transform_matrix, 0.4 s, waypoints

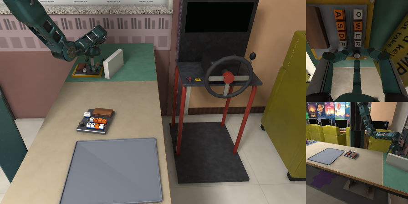R 436 252 843, 0 0 -100, 42 -91 0, 28, tips 0 -22 153, 19 11 152, -19 11 153. Base. Camera -61 -949 1495, 50 64 -58, 79 -62 1
matrix: 0.906 0.422 0.003 0.436 0.422 -0.906 0.000 0.252 0.003 0.001 -1.000 0.843; gripper: 0.028; thumb: 0.000 -0.022 0.153; index: 0.019 0.011 0.152; middle: -0.019 0.011 0.153
base: 0.000 0.000 0.000

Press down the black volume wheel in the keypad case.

matrix: 0.906 0.422 0.004 0.437 0.422 -0.906 0.001 0.252 0.004 0.001 -1.000 0.837; gripper: 0.026; index: 0.019 0.011 0.153
